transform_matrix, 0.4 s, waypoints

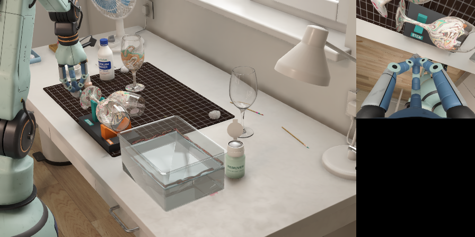R 255 302 175, 5 9 -99, -19 -98 -10, 0, tips 0 -7 148, 5 3 148, -9 7 149. Base. Camera -274 -1229 878, 45 77 -46, 86 -52 -3
matrix: 0.980 -0.192 0.046 0.255 -0.196 -0.976 0.093 0.302 0.027 -0.100 -0.995 0.175; gripper: 0.000; thumb: 0.000 -0.007 0.148; index: 0.005 0.003 0.148; middle: -0.009 0.007 0.149
base: 0.000 0.000 0.000

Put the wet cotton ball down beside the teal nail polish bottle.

matrix: 0.958 0.256 0.132 0.276 0.255 -0.967 0.026 0.454 0.134 0.008 -0.991 0.122; thumb: 0.000 0.002 0.144; index: -0.004 -0.002 0.143; middle: 0.002 -0.001 0.143
